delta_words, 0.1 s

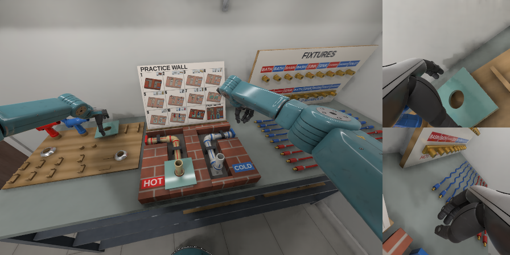R 251 410 491, 3 100 -1, 96 -2 28, 11, tips 16 34 124, 24 60 125, 7 60 125. L -455 451 501, -1 100 2, 34 2 -94, 96, tips 15 22 117, 22 -115 118, 4 -116 120. Base. Head 0 43. Camera 508, 0 68 73, 100 0 0

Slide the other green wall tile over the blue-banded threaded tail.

R right 0 open 1t500500500i500500500m500499500 L down 21 away 1 tipaway 0t500500500i500500500m500499500
